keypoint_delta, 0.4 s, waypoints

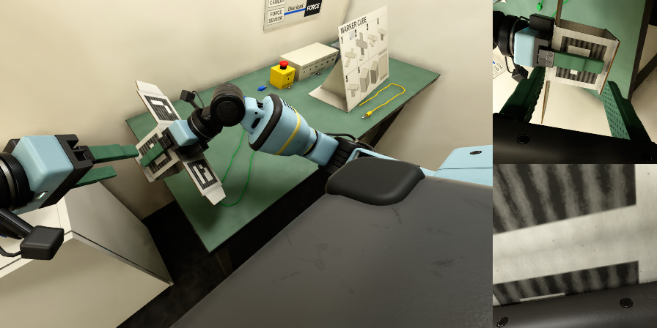R -201 352 309, -78 60 -17, 32 62 72, 92. L -217 249 208, 33 61 72, -78 60 -15, 60. Base. Camera 1231, 0 77 63, 100 0 0

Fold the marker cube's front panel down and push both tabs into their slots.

R500500500502505505497496494 L493486515512491502487510497 B500500500
